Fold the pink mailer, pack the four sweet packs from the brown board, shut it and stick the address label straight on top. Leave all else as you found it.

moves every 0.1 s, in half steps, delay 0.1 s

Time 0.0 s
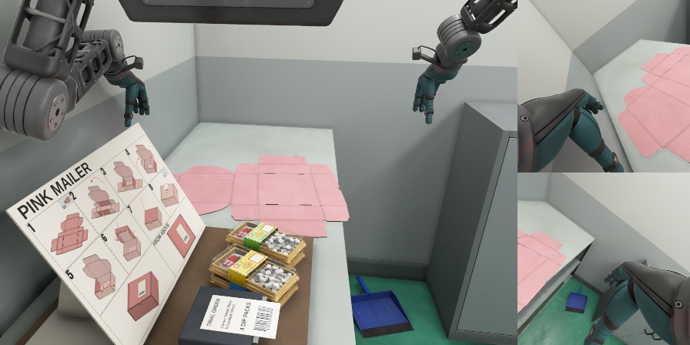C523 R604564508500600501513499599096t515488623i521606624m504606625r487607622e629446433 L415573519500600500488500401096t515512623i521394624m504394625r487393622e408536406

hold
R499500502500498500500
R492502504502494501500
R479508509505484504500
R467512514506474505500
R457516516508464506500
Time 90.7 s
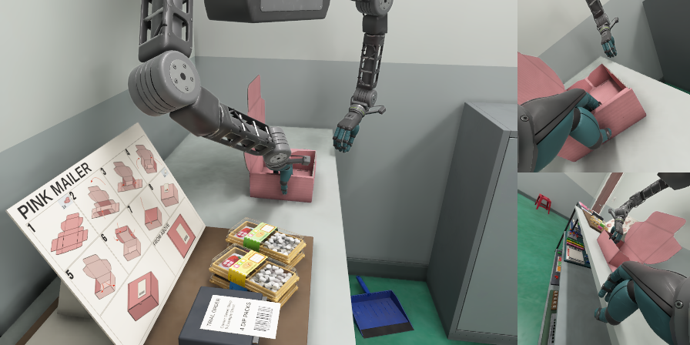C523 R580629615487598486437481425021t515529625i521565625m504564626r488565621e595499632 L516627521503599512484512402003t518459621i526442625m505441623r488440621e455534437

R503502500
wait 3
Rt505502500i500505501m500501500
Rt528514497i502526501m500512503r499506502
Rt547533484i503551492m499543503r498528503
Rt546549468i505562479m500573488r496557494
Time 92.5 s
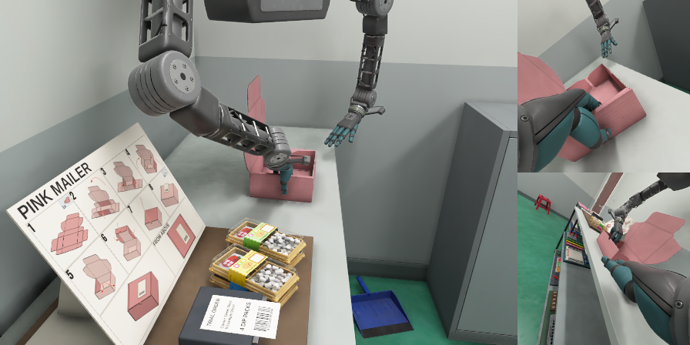C523 R579630614485598485437479425030t556603575i527643597m504653602r482643600e597501629 L516627521503599512484512402003t518459621i526442625m505441623r488440621e455535437

R480502493498498506500t500500499r500503497e517516465
R490502494t499501499e519516459
R500502500t501500499e521512457
R512498505500502497500t501500500e521508457
R519496508501502496500r500499500e519504459
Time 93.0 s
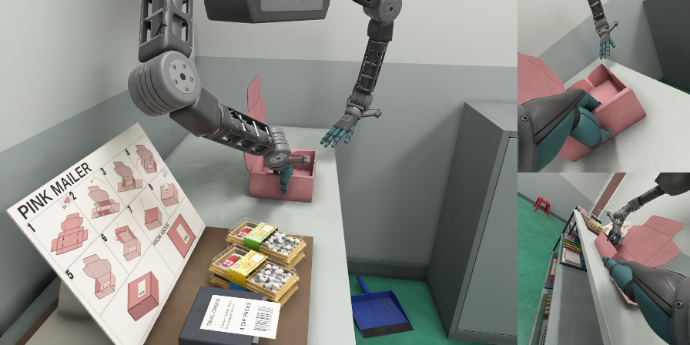C523 R576630613482597483439476424029t555604574i527643597m504653602r482646597e602504619 L516627521503599512484512402003t518459621i526442625m505441623r488440621e455535437

R523496509502502494500e517500462
R522496508502500494500t501500500e512500471
R517496504502500494500e508498481
R509498502t499500500
Rt497501500
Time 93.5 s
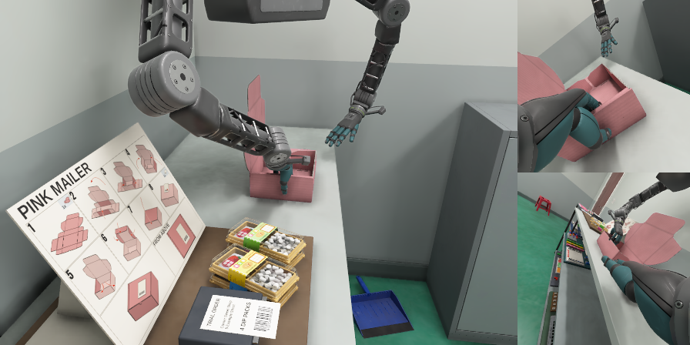C523 R581629614487598485437480425030t557604574i527643597m504653602r482645597e604504612 L516627521503599512484512402003t518459621i526442625m505441623r488440621e455535437

Rt496501500r500500501
Rt496501500
Rt501499500
R499516510 L496524492506504500500
R498542524 L493522489521508497500
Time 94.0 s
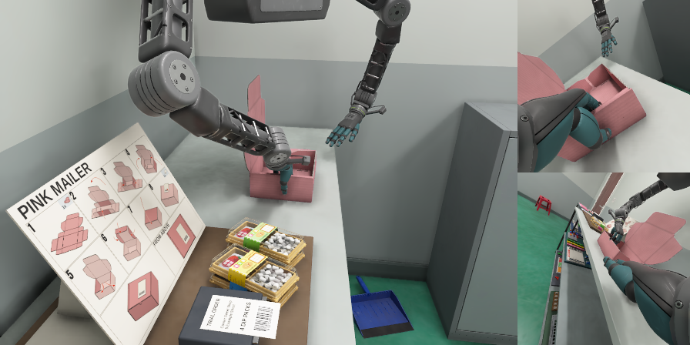C523 R581629615487598485437480425029t554604574i527643597m504653602r482645598e604505612 L516627521503599513484513402003t518459621i526442625m505441623r488440621e454534437

R494560535502500501500t501500500 L493520486528512495500
R495564537 L495518488531516495500
R495546527 L496516489524512494500
R497522510 L496514492511506496500
R503504503 L500514497
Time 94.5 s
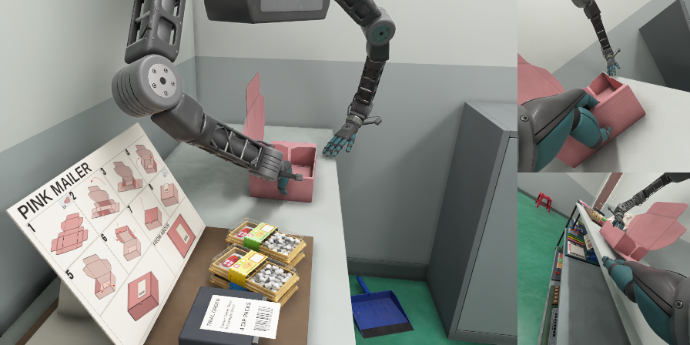C523 R580642622486598486437480425029t555604574i527643597m504653602r482645598e594521613 L516627520510593535476536410002t520457621i526440626m505440624r488441621e445537440

hold
hold
hold
R459500505
R417502508500502500500
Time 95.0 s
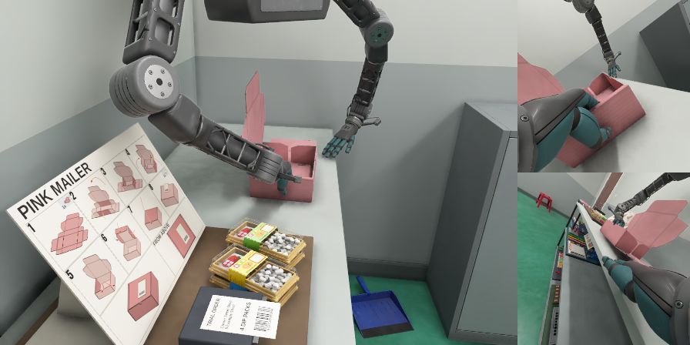C523 R579642622487598486437480425029t555604574i527643597m504653602r482645598e594520613 L516627520510593535476536410002t520458621i526440626m505440624r488441621e445537440

R396502511
R400498510500498500500 L498514499499502502500
R416480510500484500500 L499514502486500504500
R436466511500474500500 L499514504472500508500
R468474507500480500500 L500514506468500510500
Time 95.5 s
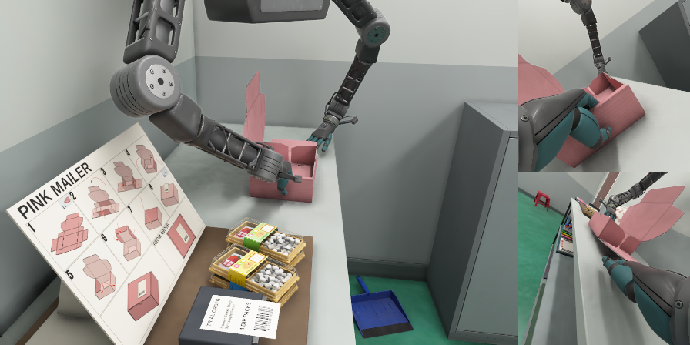C523 R555640625488598485442481421029t555604574i527643597m504653602r482645598e592519620 L516627520508595529476530408002t520457621i526440626m505440624r488441621e450535437

R489490501 L499514504468500510500
L499514504467498508500
R500500500 L499516504467498508500
L499518502465500510500
L499520502464500511500
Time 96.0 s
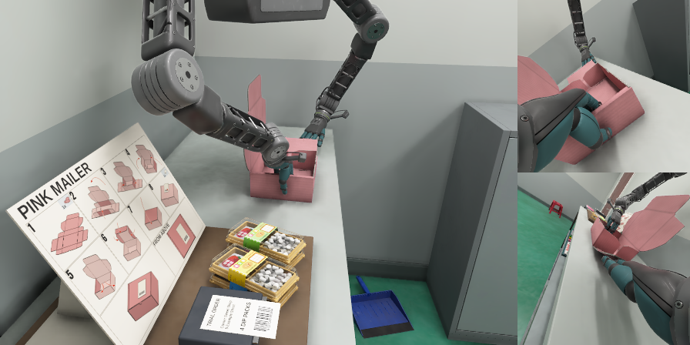C523 R552638625489598484447481417029t555604574i527643597m504653602r482645598e592518621 L516627521502600502477502403003t519459622i526441625m505441623r488442620e457535438

L499520502463500510500
Ri501500499 L497522500463500510500t501469483i494519492r500502499
L498522499464500511500
R500496500500498500500 L497522497465500510500
R487478497500492500500i500501500 L495522496475500508500
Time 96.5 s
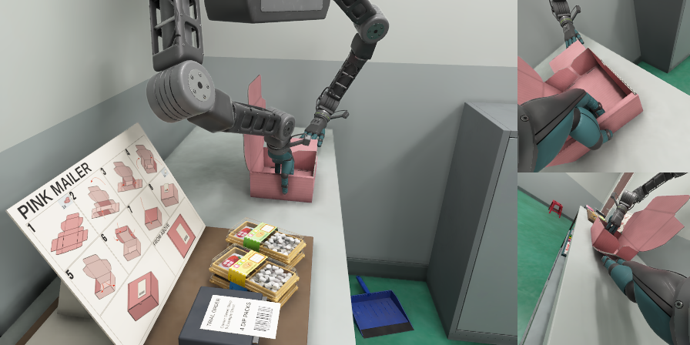C523 R552638625489598484447481417029t555604574i527643597m504653602r482645598e592518621 L517627522495596472479471407004t518463623i523444624m505444622r488444619e463541446

R475458492500486500500i500500501
R468450488499484502500i499501500
R466450484499482502500i500501498e507466522
R464452477498482499500
R464454472498482499500i500501498m500502498
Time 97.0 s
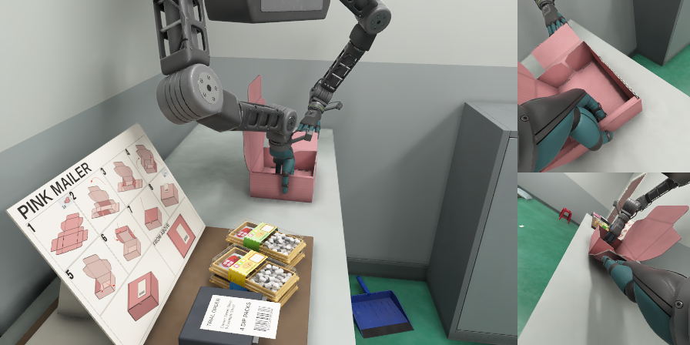C523 R545627622491598483459481411029t555604574i527643597m505652604r482645598e594509627 L517627522494594466479466408005t518464623i523445623m505444622r488444619e464541447

R463462466499482502500i499500500m500503497
R461468462499482502500
R461474456500482500500i500499501
R464478453500482500500m499502497
R467484449497484500500
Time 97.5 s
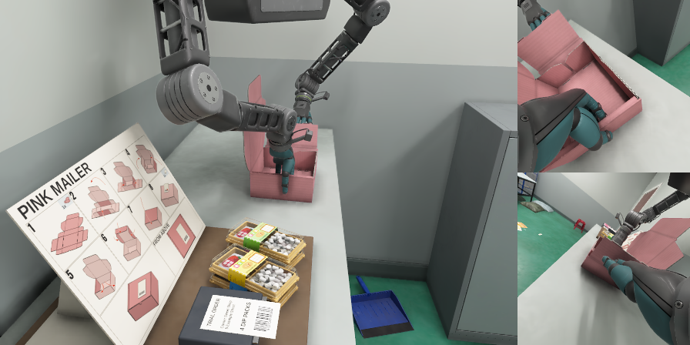C523 R535618612494598482475481405029t555604574i527643597m505653603r482645598e592505632 L517627522494594467479466408005t518464623i523445623m505444622r488444619e464541447

R470488449497488500500m498502496
R480494465500492500500m498502497
hold
R498500499m499500499
hold
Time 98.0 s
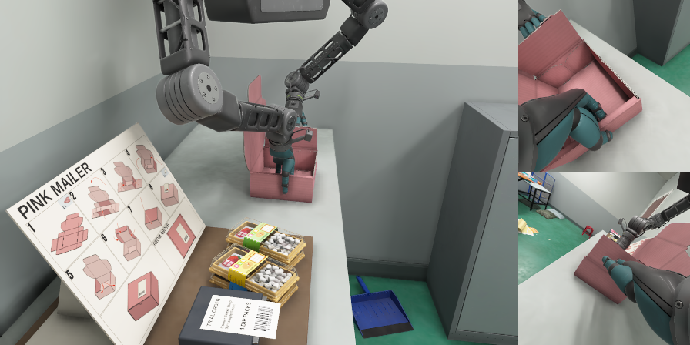C523 R530616604496598481483481403030t555604574i527643597m504654600r482645598e592507631 L517627522494594467479466408005t518464623i523445623m505444622r488444619e464541447

hold
Rm500499501
Rm500500501
R497500500
Rm500499502
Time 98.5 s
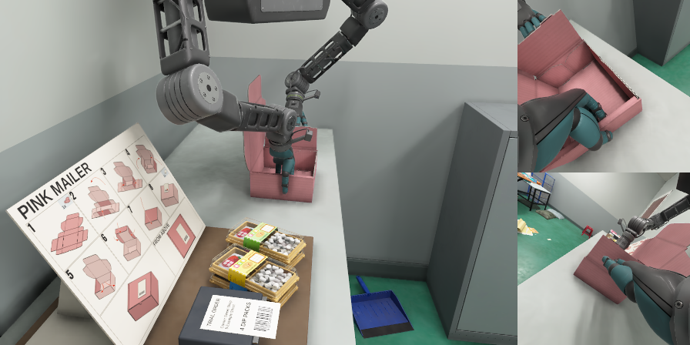C523 R530616604496598481482480404029t555604574i527643597m504654601r482645598e592508631 L517627522494594467479466408005t518464623i523445623m505444622r488444619e464541447

Rm500500501
Rm500500501
hold
Rt502499501i500499502
Rt517483510i498492509m500495505r500498501
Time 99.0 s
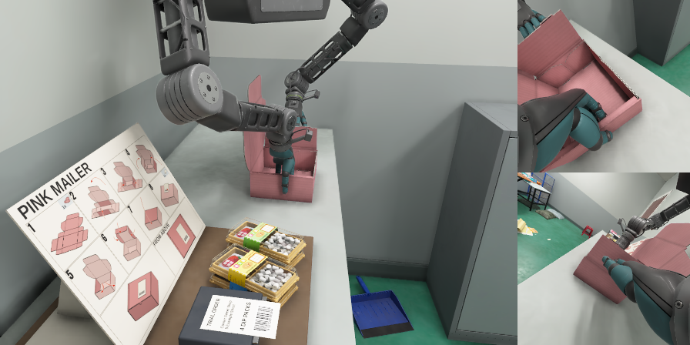C523 R530616604495598481482480404030t556604574i527643597m504653602r482645598e592508631 L517627522494594467479466408005t518464623i523445623m505444622r488444619e464541447

Rt522455528i496482517m500483514r502491508
Rt504427543i495473521m500468520r503482515
Rt462410541i496474517m500462517r504469520
Rt441423524m500476509r503474515
Rt451453506i499488505m500484503r502482508
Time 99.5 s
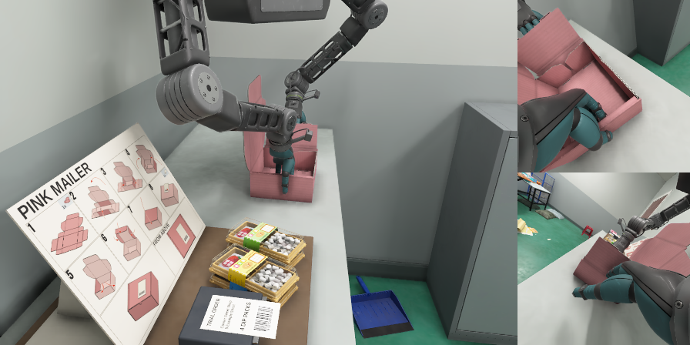C523 R530616604495598481482480404089t542509626i521612621m504613625r486615619e592508631 L517627522494594467479466408005t518464623i523445623m505444622r488444619e464541447

Rt475478497m500492501r501491503
Rm500493500r501496501
Rt496497499i500499501
Rm499498500
R498496493t499505501i500491502m500494500r500494500
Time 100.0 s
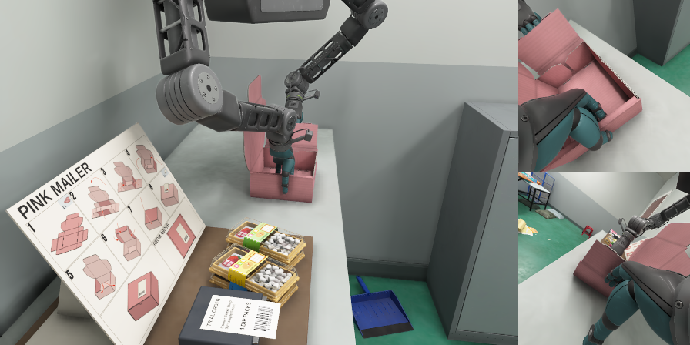C523 R530616604496598481482480404096t515488623i521606624m504604625r488607621e592508631 L517627522494594467479466408005t518464623i523445623m505444622r488444619e464541447

R497486479496500502500i500491501m500495500
R497478466492500501500t500506501m500495500r500495500
R497474463492500501500t500506501i500499500m500499500r500495500
R495474462493500502500t500515502i500495501m500497500
R494474464493500502500t500502500i500499500m500500499
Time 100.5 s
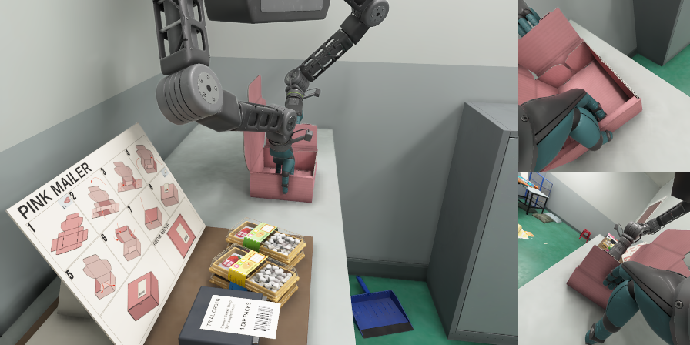C523 R529610595494597476483475405083t515498625i521597626m504596626r488598621e593505632 L517627522494594467479466408005t518464623i523445623m505444622r488444619e464541447

R494482466489500501500t500502500i500496500m500496500r500494500
R496498471480500502500t500499499i500497500m500497500
R494510474475500505500i500497500m500497500
R495514475471500507500t500500499i500501500
R494514476471500507500t500505500i500497500m500499500
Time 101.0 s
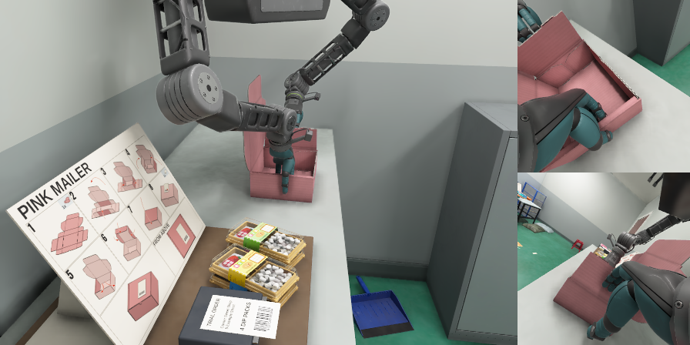C523 R528609587491591458484458411074t515501625i521589626m504591625r488592621e592512627 L517627522494594466479466408005t518464623i523445623m505444622r488444619e464541447

R494516474472500505500t500513501i500495500m500496500
R493514471476500503500t500523500i500490500m500491500r500492500
R495514475485500503500t502535495i499482498m500487499r500490500
R494514479490500502500t503538489i499478496m500484497r500490500
R494514482493500502500t499490500i500502500m500499500
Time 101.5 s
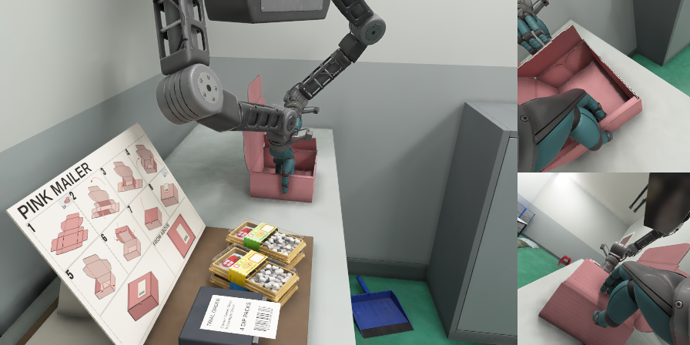C523 R526612581488580441486440421022t517537621i520570624m504576624r488583621e589521621 L517627522494594467479466408005t518464623i523445623m505444622r488444619e464541447

R497514482494500500500i501512501
R497514479494500500500i501519502m500509503
R497514476493500502500i501517501m500504501
R496514480493500502500i500511500m500501500
R497514482501500498500t500505500i500499500m499500500r500496500
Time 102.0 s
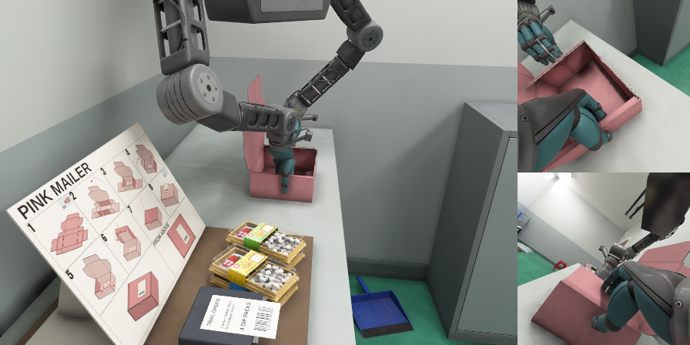C523 R526615576487576436487434426055t515514624i521586625m504581625r488581621e586526618 L517627522494594467479466408005t518464623i523445623m505444622r488444619e464541447

R497512482517500496500t501515498i499489500m500497500e512494492
R499510483529500493500t502528494i499481498m500493499
R497510482532500493500t502520496i500488499m500495499r500498500
R498510480531500495500t501512499i500498500m500497500
R497510482531500495500t501504500i500504501m500502501
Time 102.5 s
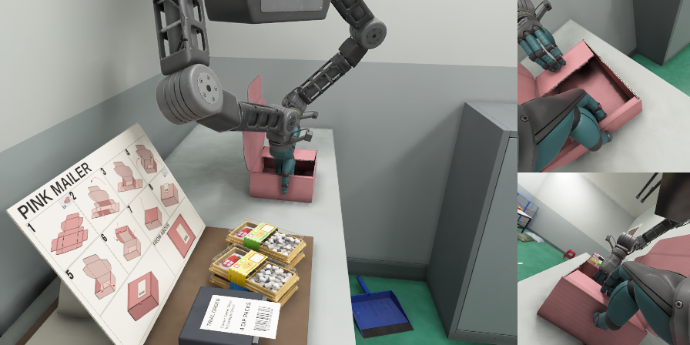C523 R525618574491589455484454413039t515521624i521574625m504576624r488576621e590522619 L517627522494594466479466408005t517465623i523445623m505445622r488444619e464541447

R500512484531500495500
R499516486531500495500i500503500
R500518487531500495500t500504500i500501500
R500518487528500495500t500503500m500499500
R501516490522502495500
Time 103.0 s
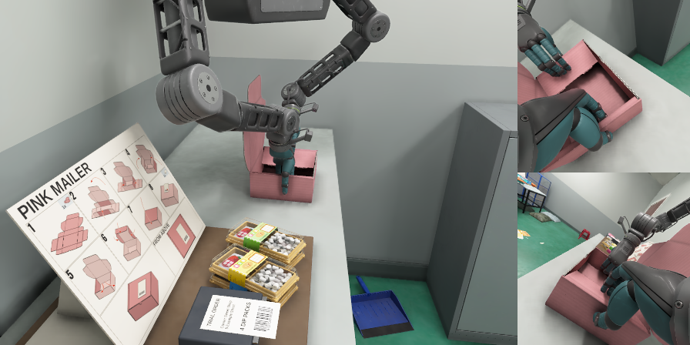C523 R525620573496598481483481403041t515521624i520576625m504579625r488576621e592518620 L517627522494594466479466408005t517465623i522445623m505445622r488444619e464541447

R501514493513502498500
hold
hold
hold
R500514497508500499500t501504500
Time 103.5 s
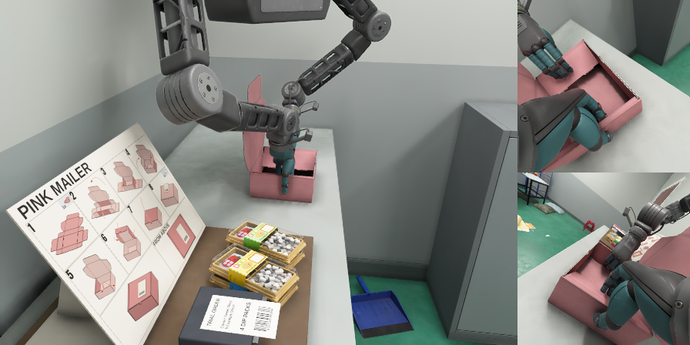C523 R525621573497599487482486403041t514521624i520576625m504578625r488576621e592518620 L517627522494594466479466408005t517465623i522445623m505445622r488444619e464541447

R498522496517500496500
R500526494520500496500
R500526497518500497500m500501500
R501524498513500498500t501508499i500498500m500498500r500497500
R500522500t501509499i500497500
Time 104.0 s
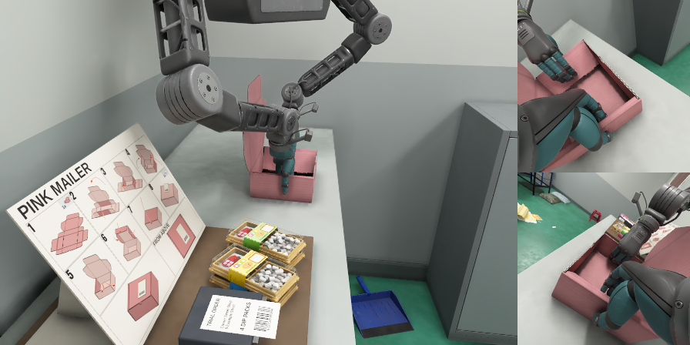C523 R525625573499600500482500402041t515521624i520576625m504578625r488576621e592521616 L517627522494594466479466408005t517465623i523445623m505445622r488444619e464542447

R500520503t501510499i500496500m500497500
R502520501t501512498m500497500r500498500
R502516504497500500500t501512498i500497500m500497500
R502510507493500502500t501513498i500497500m500497500r500498500
R504508508490500502500t501513497i500495499m500497499r500498500
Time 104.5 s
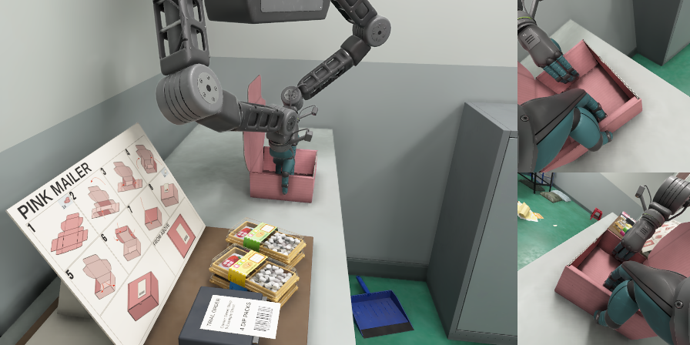C523 R525628574499600499482499402031t515527623i520572625m504574625r488572621e591522616 L517627522494594466479466408005t517465623i522445623m505445622r488444619e464541447

R504508508490500502500t501512497i500494499m500496499
R504506508490500502500t501512498i500492499m500495499r500498500
R504506508490500502500t501511498i500491499
R504504508490500502500t502510498i500491498m500495499r500498500
R504504511490500502500t502512497i500488497m500493498r500496500
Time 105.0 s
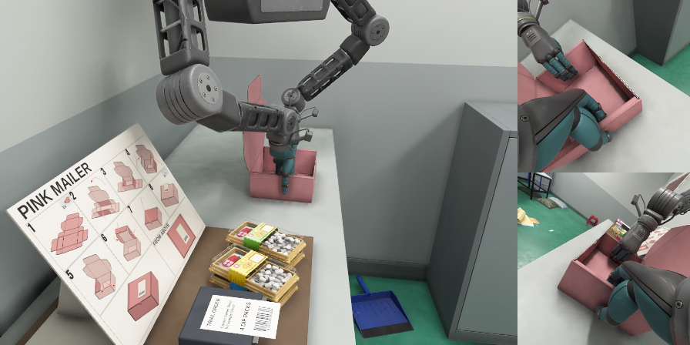C523 R526628576497599490482490402022t514534622i521570625m504571625r488570622e591521618 L517627522494594466479466408005t517465623i523445623m505445622r488444619e464542447

R502504510492500501500t502512497i500488497m500493498
R502502507492500501500t502512497i500487497m500492498r500496499
R500502506t502513496i500486496r500495498
R502502504497500500500t502514496i500485496m501492498r500495498
Rt502515495m501492497
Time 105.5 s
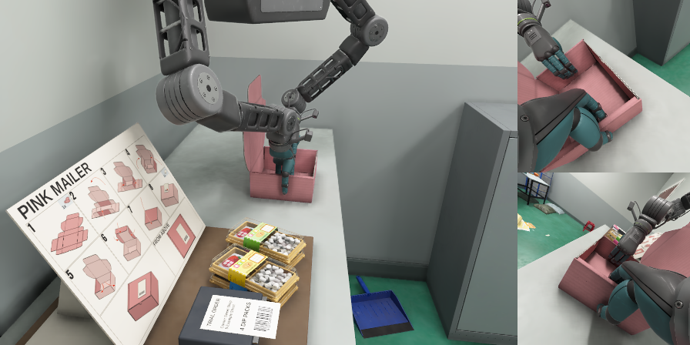C523 R526628577496599485482484403014t515537621i521566625m504567624r488567621e590522619 L517627522494594466479466408005t517465623i523445623m505445622r488444619e464542447

Rt502515495i499486496
Rt502516495i499487496m500493498
Rt503517494i499487496
R500500497t503518493i500487495m500494498r500499500
Rt503519492i500485494m500492497
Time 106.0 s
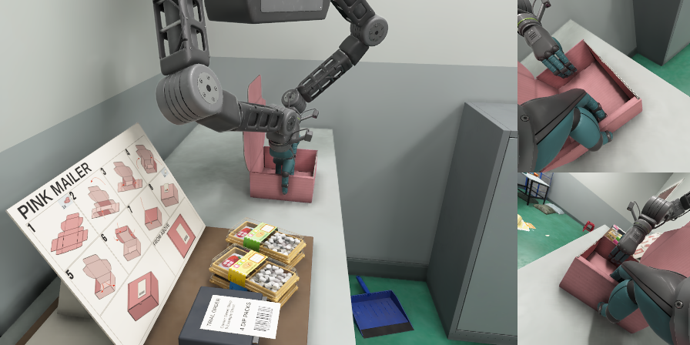C523 R526628577496599485482484403008t515540622i520563624m504563624r488565620e590522619 L517627522494594466479466408005t517465623i523445623m505445622r488444619e464541447

Rt503520491i500485494r500498500
Rt503520491i499486495m500494498
Rt503521491m500494498r500498500
Rt504523490i499485495m500493498r500498500
R498500496494500500500t504524488i500484493m500492497r500498500
R498500496490500502500t504526488i500482493m501491497r500497500
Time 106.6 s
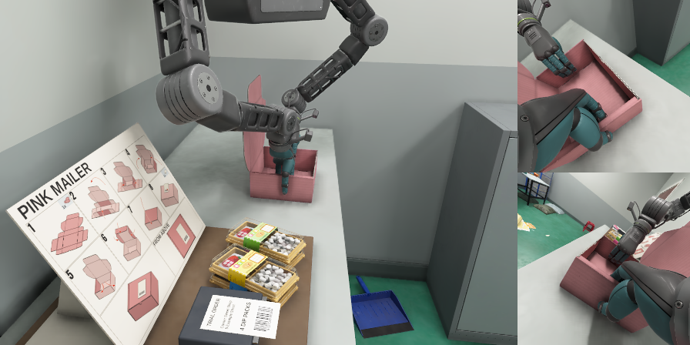C523 R526628578496599484482484403004t515542622i520560624m504561624r488562620e590522619 L517627522494594466479466408005t517465623i523445623m505445622r488444619e464541447

R500498497490500502500t504526487i500482492m501491496
R500498497490500502500t505527486r500496499
R500498497489500501500
R498496496490500502500
R498496496493500502500
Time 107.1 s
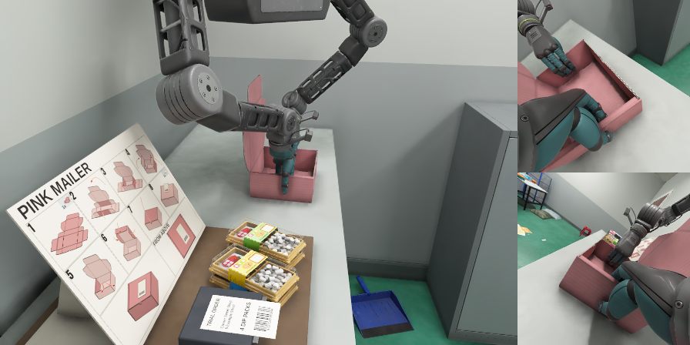C523 R526628578495597476482476405003t515542622i521560624m504561624r487562621e589523619 L517627522494594466479466408005t517465623i523445623m505445622r488444619e464542447

hold
Rr501495498
hold
R500498494500500503500t504525488 L492520494498502506500
R501502493505502515500t503523489i499484493m500492496 L494520492505502515500t502468484i497514494m500502499r500500501
R502504491509506526500t503521490i499485493r500496499 L493522489516502524500t502469486i498513495m500501500
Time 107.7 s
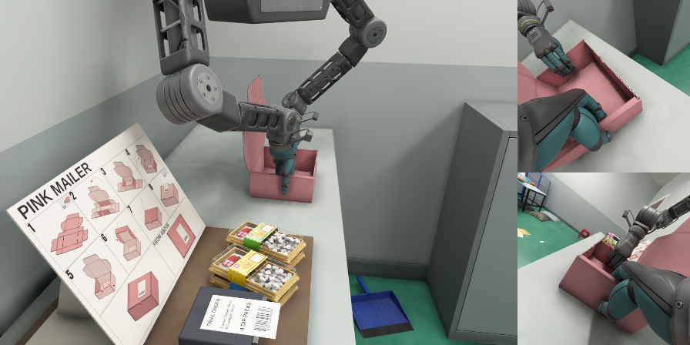C523 R526628578492597476483475405003t515542622i521560624m504560624r488561621e590522619 L517627522492594468479467408005t517465623i522445623m505445622r488444619e465541446

R504508493511508533500t502520491i499485494m500493497 L495524488522502529500t502471487i498512495
R502512491513508534500t503519492i500486494 L492524488525502529500r499501500
R501516493514508536500t503518493i500487495r500494498 L490528487525502529500t503472488i499510496
R499518492514508536500t503517493 L488528487525502529500
R499522492514508536500t504521490i500489496m500494497r500495498 L488530487525502529500t504473489m500501500r500501500
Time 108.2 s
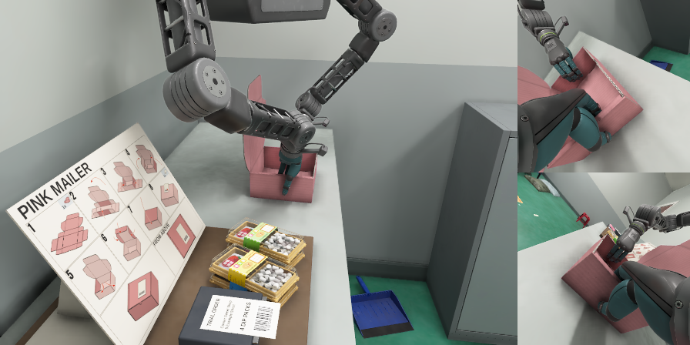C523 R527629578464593488483481403003t514542622i520560624m504561625r487562622e598516612 L518628521471595490485485402004t514464623i521446622m505444622r488445620e469538444

R498526493516508534500r501495498 L485532487525504529500
R496528492517508535500 L485534487527504530500
R495528490514508533500 L482534487527502530500
R495526490510506522500 L481536489526502528500
R494526492t503514495i499492498m500495498r500495498 L479536490523502525500t505483494i499508498m500502499
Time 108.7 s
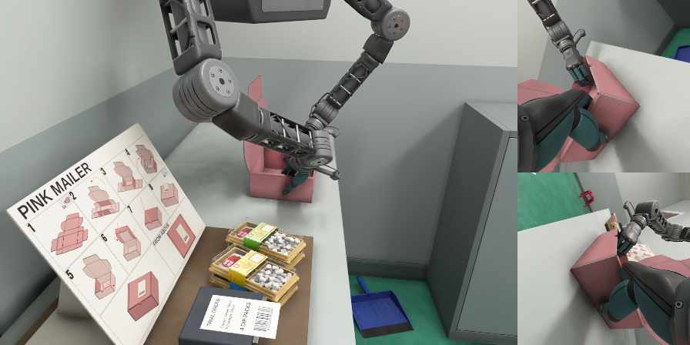C523 R527630578441581501481487403003t513543620i521560624m504563625r488564623e602516599 L518628521449585513485506401004t511462622i521445623m504442624r487442622e473540448

R494528492t501504498i500497499m500498499r500498499 L478534492514502517500t502496499i500503499m500501499r500502499
Rt500499500i500501500m500501500r500501500 L478532495t502503501i500500499m500500499r500501499
R494530495t500498500i500503500m500503500r500503500 L480530496t503504501i500497500m500498500r500499499
Lt503504500i500496500m500496500r500497500
Lt503502500i500498500
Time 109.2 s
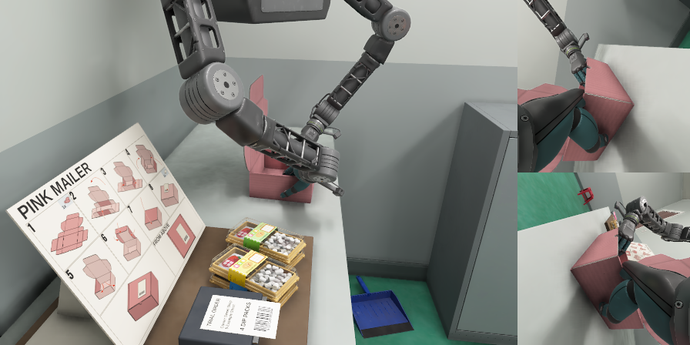C523 R527630577442582500480487403008t512540621i521562624m504564625r487566623e602516600 L518630521445581521483514402010t509466622i521443623m504441623r487440621e473542451

Ri500497500 L479526490m500498500
Rt501501500
hold
hold
R494508498t502494501i500504500m500504500r500505500 L477502491t501508501i500491502m500491501r501490500
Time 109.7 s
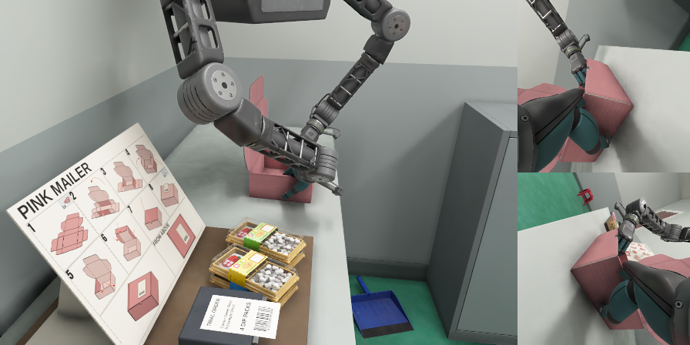C523 R527630577443582500480486403009t512539621i521561624m504566625r487567623e602516600 L518631521446582521483514402013t511468622i521442623m504438623r487438622e473542450

R494488498510500513500t503487503i500508501r500504499 L477480491t502522502i500476503m500482502r501477500
R491464498509500505500t503484503i500509501 L485458496496500505500t502533502i500465503m500469502r501468500
R496446502508498491500t501489502i500505501e514452539 L499442502494502492500t503530501i500466501m500473502r500471500
R496438502504498480500t500495501e498444585 L500436503490502481500t502519500m500477500r500482499
R491438498504498474500e471446627 L494436500487502476500t501511499i500491498r500490499
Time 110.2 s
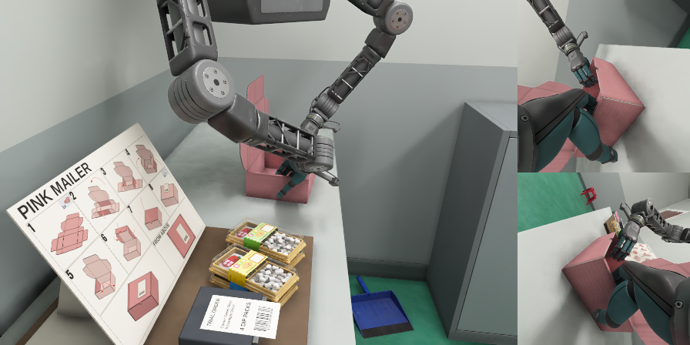C523 R526622577446584503481492402030t515524624i521569625m503569625r487571622e604507610 L516621520448584518483510402082t514501625i521402626m504406626r487403623e468537442

R494444500504498474500e459452623 L493442502488502474500
R496450502502498476500 L495450503491502477500
R498456506502502476500 L498458493491502477500
R504462529503506471500i500501500 L498472472494502474500
R510468556506508468500 L496486455496502468500
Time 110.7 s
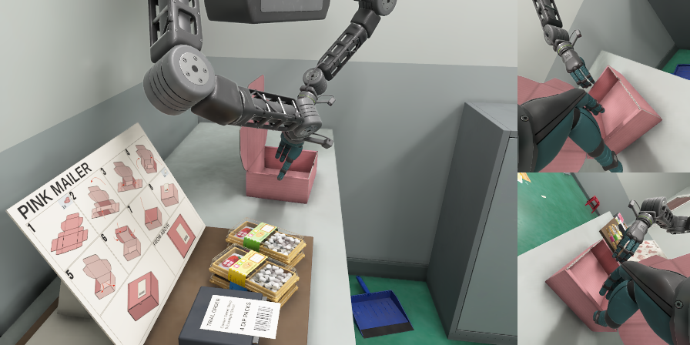C523 R526608578467594506480499402031t515524624i521569625m503569625r487571622e597496631 L515607519470595510482504402094t515509624i521402627m504398626r488397622e459530432

R511470567509510465500e469454555 L497490445497502463500
R511472567509510465500 L495492441499502465500
R510472569509510465500 L492494433498506472500
R509474557507510470500 L488498422497510479500
R505486531504506483500 L483504409499514489500
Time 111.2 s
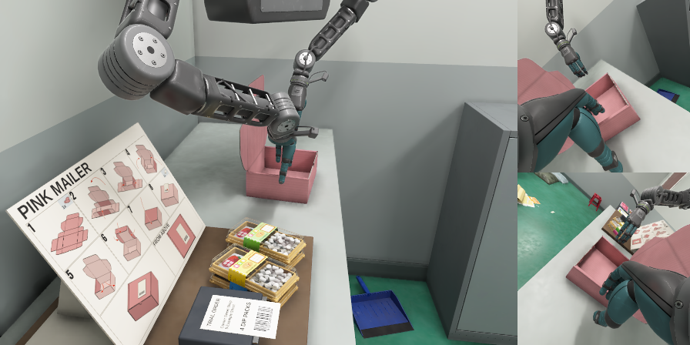C523 R530599596498599514474513404031t515524624i521570625m503569625r487571622e588484644 L515605503499600508480507402094t515509624i521402627m504398626r488397622e441520425

R502498510 L479508401500516497500
L479508395500516500500
L477506397500518500500
L477506397500518500500
L477508397499518502500
